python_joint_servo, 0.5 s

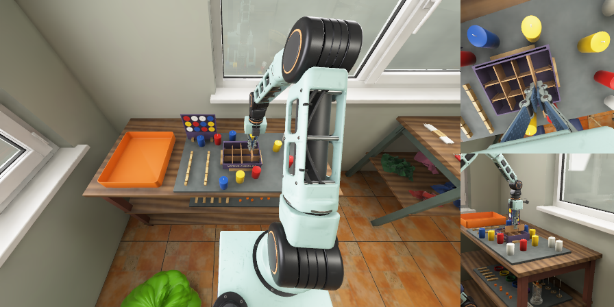R joints 3 39 7 101 -7 41 8, 535 21 113, 0 0 -100, 0 -100 0, 2. Torso joints 346. Base. Head 0 52. Camera -4 135 736, 62 0 -78, 0 -100 0
arm.servo_j([0.050, 0.687, 0.123, 1.756, -0.126, 0.708, 0.138])
arm.gripper.move(0.002)
torso.move(0.346)
base.move(0.000, 0.000, 0.000)
head.move(0.000, 0.900)

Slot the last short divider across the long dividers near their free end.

arm.servo_j([0.047, 0.720, 0.118, 1.758, -0.131, 0.673, 0.139])
arm.gripper.move(0.000)
